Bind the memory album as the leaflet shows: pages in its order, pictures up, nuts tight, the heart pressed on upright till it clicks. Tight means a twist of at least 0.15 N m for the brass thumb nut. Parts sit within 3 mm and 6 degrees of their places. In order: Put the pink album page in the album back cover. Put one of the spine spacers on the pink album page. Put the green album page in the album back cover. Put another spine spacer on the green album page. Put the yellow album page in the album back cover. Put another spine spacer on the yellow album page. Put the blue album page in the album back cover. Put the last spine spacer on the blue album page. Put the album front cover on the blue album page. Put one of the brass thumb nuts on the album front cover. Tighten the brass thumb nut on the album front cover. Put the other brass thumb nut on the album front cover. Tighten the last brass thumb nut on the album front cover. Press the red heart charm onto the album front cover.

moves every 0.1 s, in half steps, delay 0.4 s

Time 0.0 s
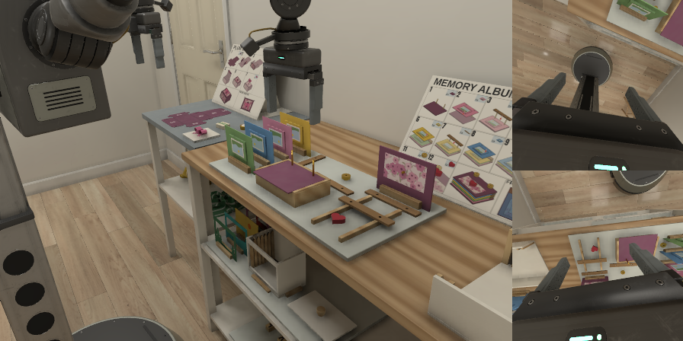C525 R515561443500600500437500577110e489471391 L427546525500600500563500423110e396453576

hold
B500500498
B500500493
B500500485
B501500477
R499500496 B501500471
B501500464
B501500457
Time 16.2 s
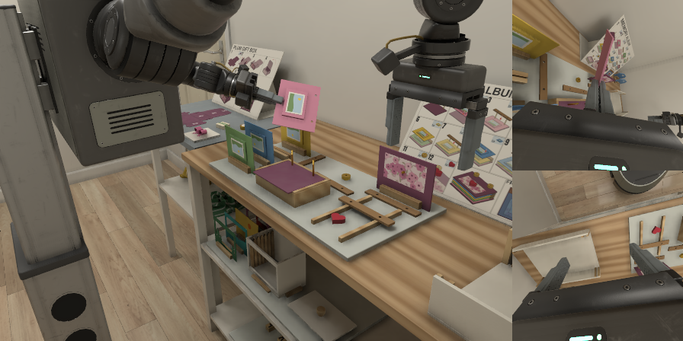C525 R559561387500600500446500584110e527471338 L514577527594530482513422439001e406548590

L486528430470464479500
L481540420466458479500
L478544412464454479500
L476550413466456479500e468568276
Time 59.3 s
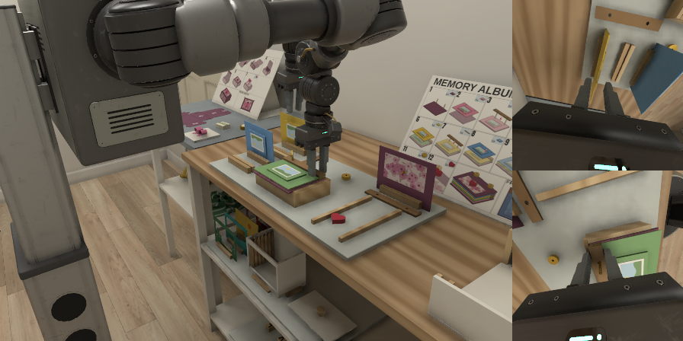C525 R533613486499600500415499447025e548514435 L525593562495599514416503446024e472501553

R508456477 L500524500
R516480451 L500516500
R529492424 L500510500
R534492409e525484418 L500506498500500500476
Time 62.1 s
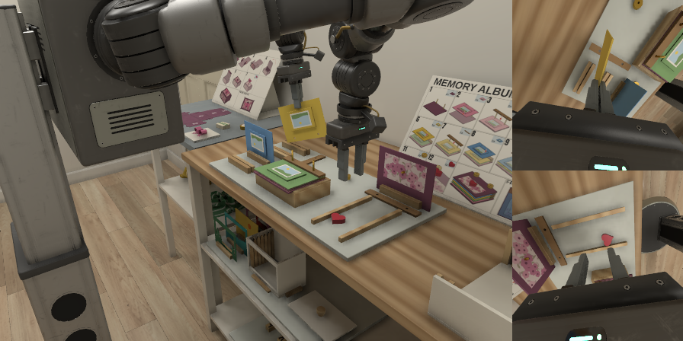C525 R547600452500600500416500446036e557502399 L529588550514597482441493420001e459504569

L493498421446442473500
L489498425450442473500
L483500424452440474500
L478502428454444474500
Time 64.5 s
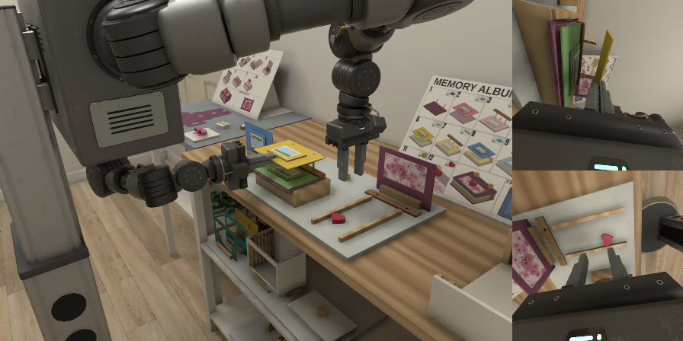C525 R547600452500600500416500446036e557502399 L506601487592500539501400499001e396612497

L498502500
L498506500500500498500
L500508500
L500506500
L500508500500498500500
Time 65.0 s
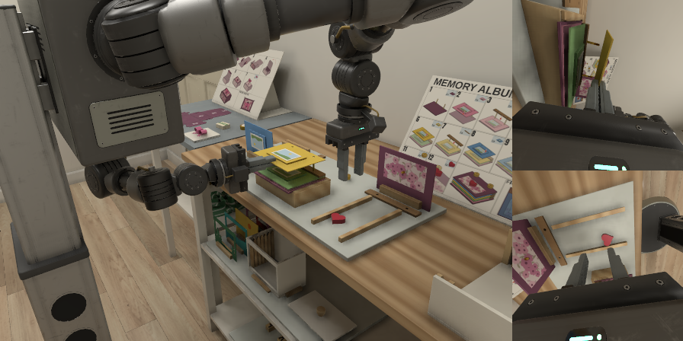C525 R547600452500600500416500446036e557502399 L506602486592501540501400500001e396612496

L500510500
L500510500
L500508500
L500508500
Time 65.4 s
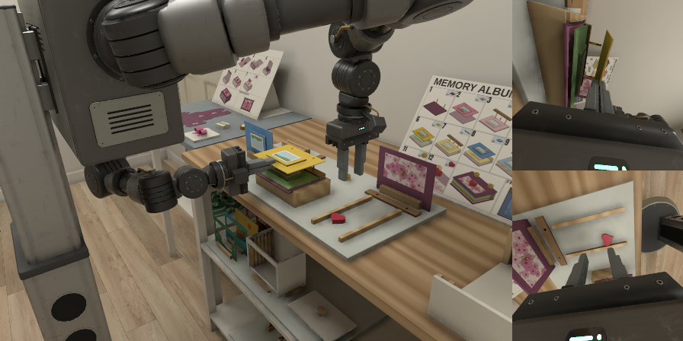C525 R547600452500600500416500446036e557502399 L506604486592500540500400500001e395612496

L500508500498500502500
L500508500498500504500
L500506500498500504500
L500506500498500504500
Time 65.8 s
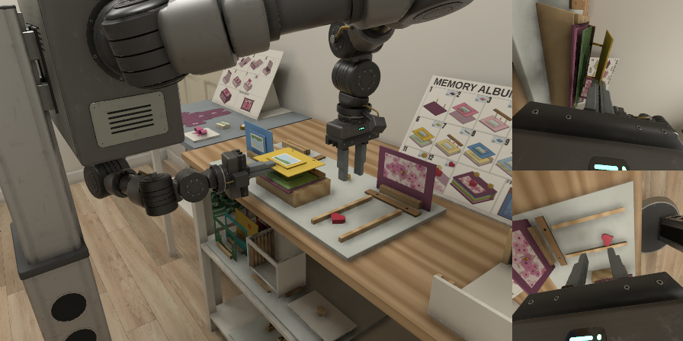C525 R547600452500600500416500446036e557502399 L506606486591500541500400500001e395612495

L500506500498500504500
L498506500498500504500
L498506500498500504500
L500506500498500504500
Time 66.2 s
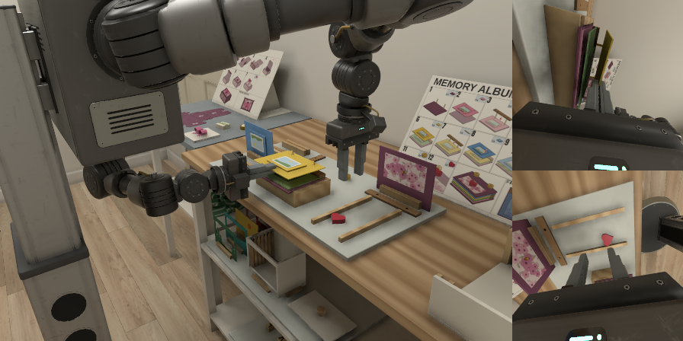C525 R547600452500600500416500446036e557502399 L506608486591503541502400502001e395612495

L500506500
L500506500
hold
hold
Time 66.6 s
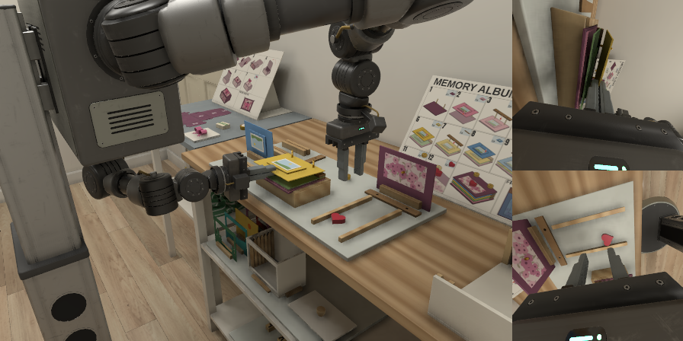C525 R547600452500600500416500446036e557502399 L506609486591506541505400503001e395612494

hold
L500500500500500500510
L500500500500500500507
hold
hold
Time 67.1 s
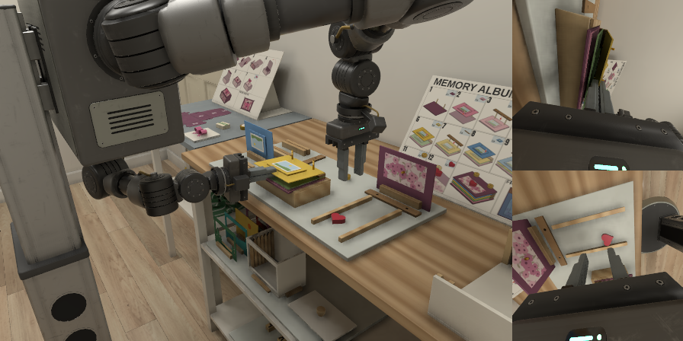C525 R547600452500600500416500446036e557502399 L506610486591507541506400504001e395612494

hold
hold
L496500498
L488500495
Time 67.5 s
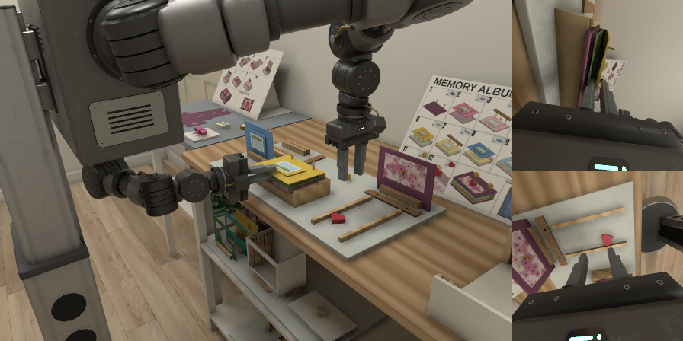C525 R547600452500600500416500446036e557502399 L506610486591507541506400504006e395612494

L483500490
L477498486
L477492486
L479482488
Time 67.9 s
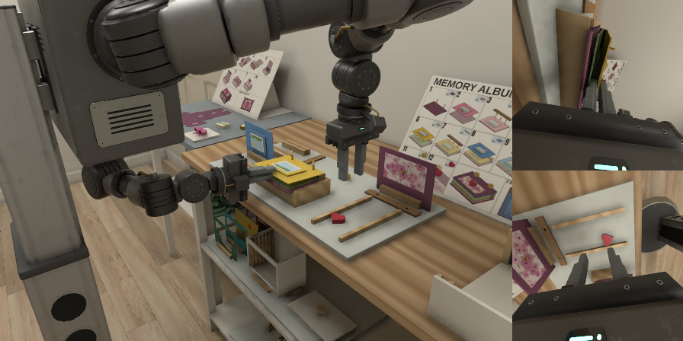C525 R547600452500600500416500446036e557502399 L506610486591507541506400504006e394612494

L485466489512506499530e493500515
L489448487537518495500e497504552
L495436490559530493500e502504591
L499434490575538495500e509498621
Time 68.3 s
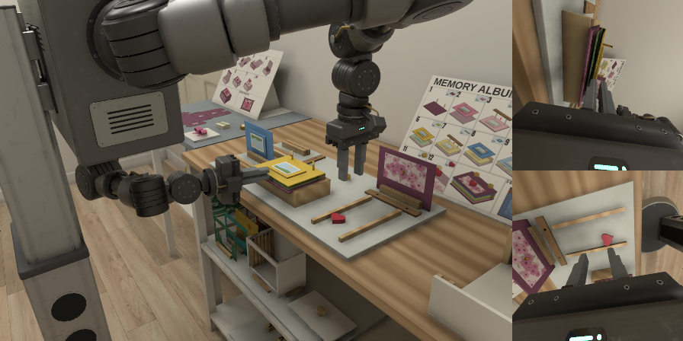C525 R547600452500600500416500446036e557502399 L501609483591507541506400504006e391611492

L505438490583542495500e519486642
L509448493585544498500e530470653
L512458495584546502500e542454662
L514470499584548506500e552438661
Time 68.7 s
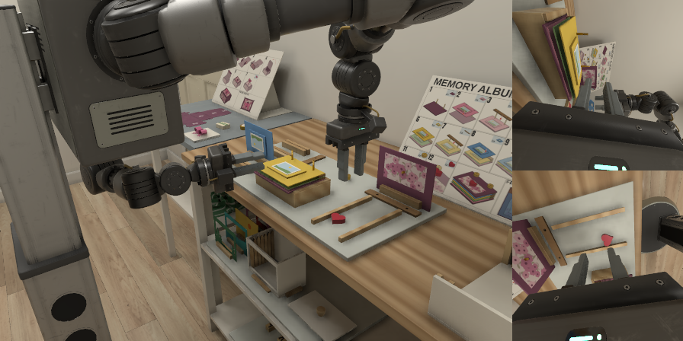C525 R547600452500600500416500446036e557502399 L499598481596494526502404473030e390612502

L516476501581548509500e564418660
L516482505577548511500e576392655
L515488509573548513500e587368646
L513496513567544516500e595350629
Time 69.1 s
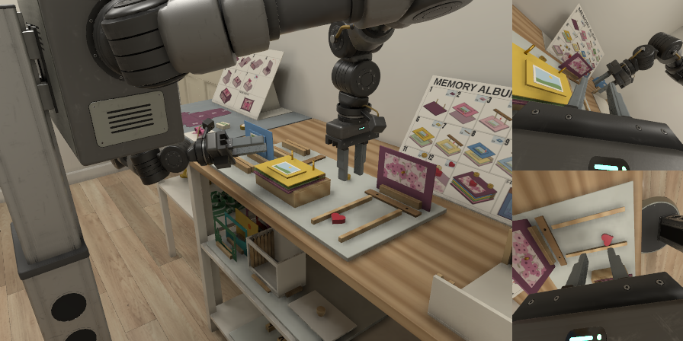C525 R547600452500600500416500446036e557502399 L501587479599490487484437424036e396606533

L515498517561540516500
L514500519555540517500
L516504524555542519500
L515506530556544521500
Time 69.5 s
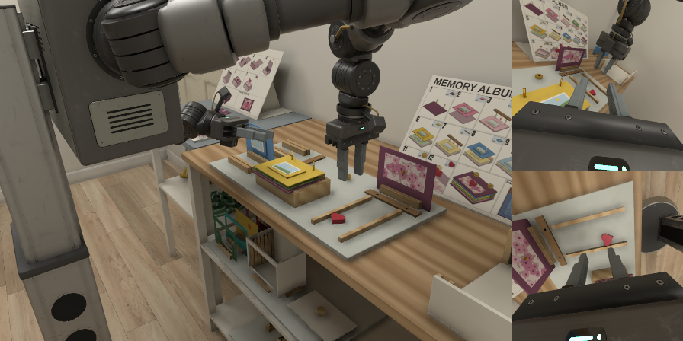C525 R547600452500600500416500446036e557502399 L504584480588515455458483411036e411585565

L519508534558548521500
L520510540558550523500e589338476
L520510546558554525500
L522512550554556525500
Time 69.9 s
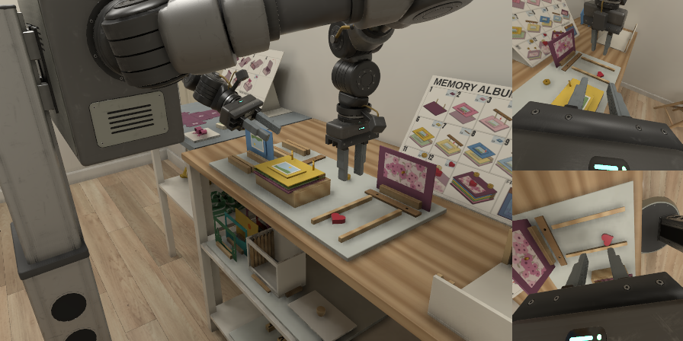C525 R547600452500600500416500446036e557502399 L507584484569545443433511426036e430551582

L525516556552560523500
L528518563550566521500
L532522569547572516500e577428409
L537528576545578512500e576440396
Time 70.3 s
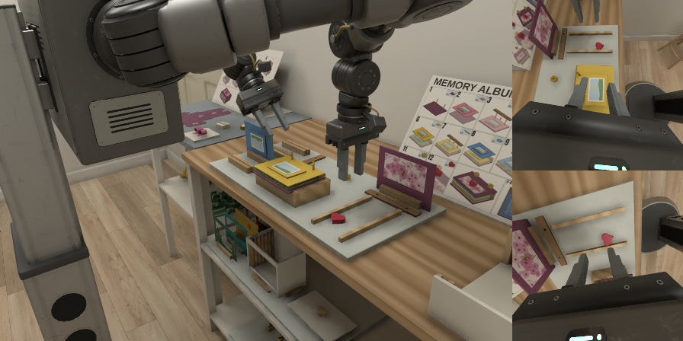C525 R547600452500600500416500446036e557502399 L511587493538576448409522465036e448518579

L543534582542582506500e570460394
L546542587538582497500
L546550587533576491500e544520436
L543556580527564488500e527546470
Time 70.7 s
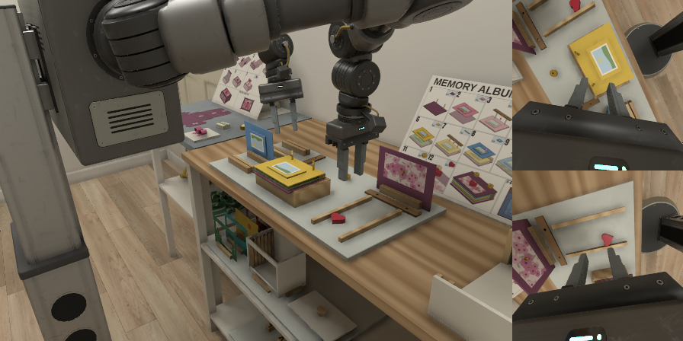C525 R547600452500600500416500446036e557502399 L517591507505595468403512520036e463502564

L536562566519544488500e515562493
L526564549511522493500e510566499
L516558528e508564503
L509548511e506552499
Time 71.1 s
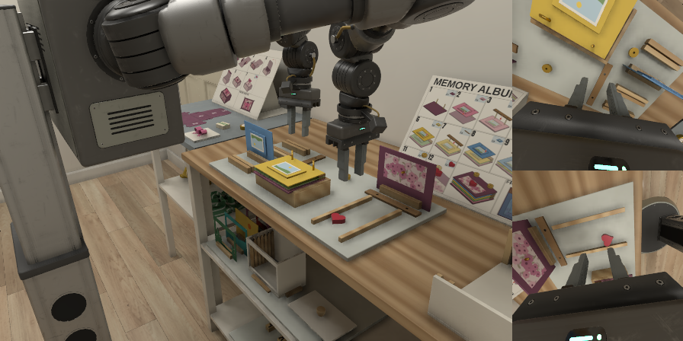C525 R547600451500600500416500446036e557502399 L526601525496600493430502571036e475498547

L504534502
hold
hold
hold
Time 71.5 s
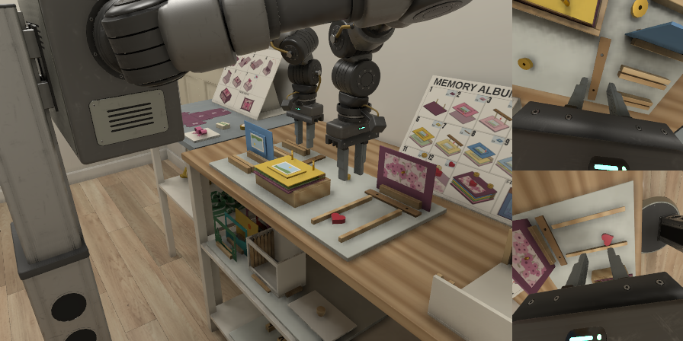C525 R547600452500600500416500446036e557502399 L531613534499600500442499581036e478512545

L500516500
L500532500498498498500
L498540498
L500536500
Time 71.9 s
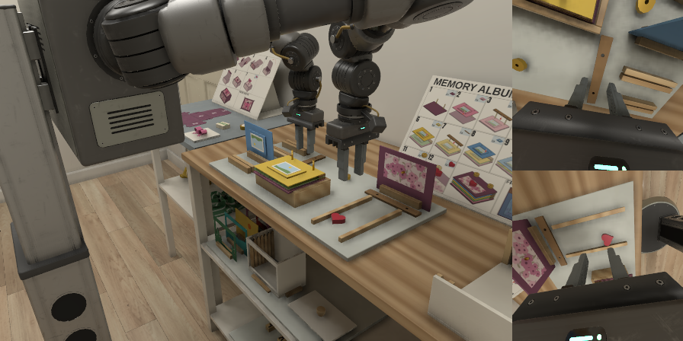C525 R547600452500600500416500446036e557502399 L531616535500600501441499581036e478516545

L500528500
L500520500
L500512500e500518500
Le498518504
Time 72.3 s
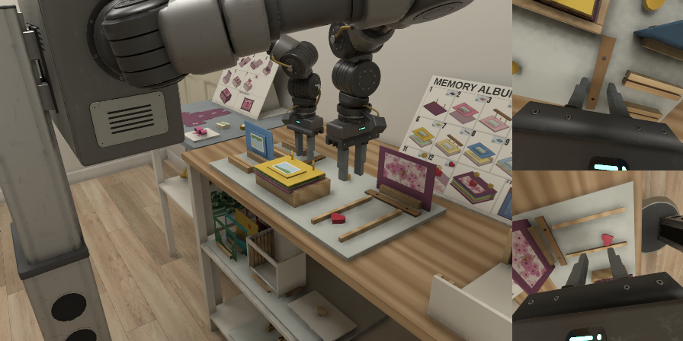C525 R547600452500600500416500446036e557502399 L531623535500600500441500581036e478520545

L498502500
hold
hold
L500500500500500500464
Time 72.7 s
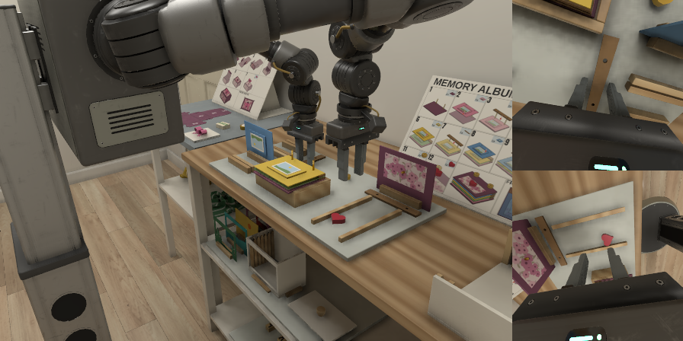C525 R547600452500600500416500446036e557502399 L531627534501600500441500581036e478524544

hold
hold
hold
hold
hold
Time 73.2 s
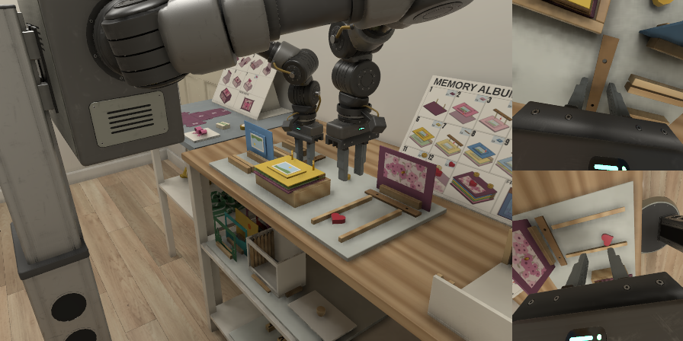C525 R547600452500600500416500446036e557502399 L531627535501600500441501581036e478526544

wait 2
L500484500
L500468500500502500500
L498456496500512500500
L495450488500526500500
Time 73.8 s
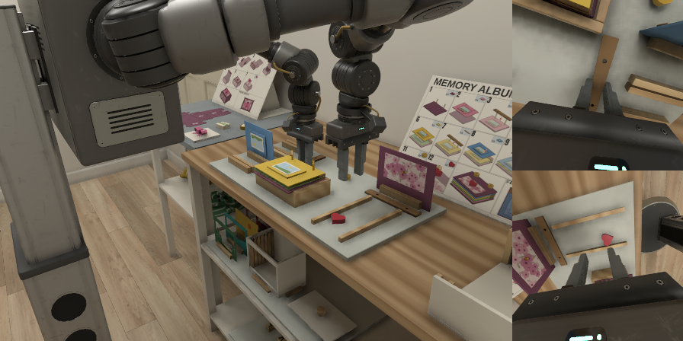C525 R547600452500600500416500446036e557502399 L531627535501600500441501581021e478526544

L495444471500546500500
L494446455500564502500
L491448441500574500500
L488452433500578500500
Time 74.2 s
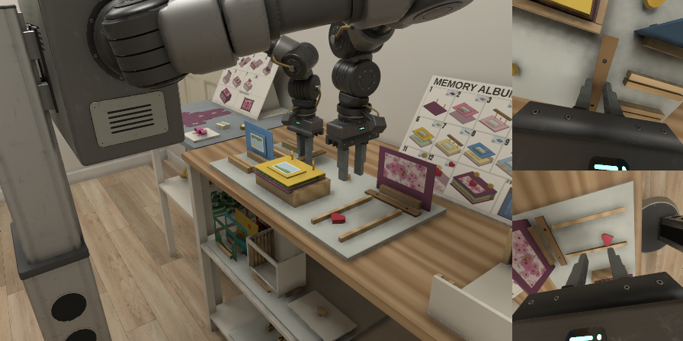C525 R547600452500600500416500446036e557502399 L531621534501600500444501583021e478521546

L486456428500582500500
L487458426500584500500e510442457
L488464429500582500500e510448453
L488472433500578502500e507472466
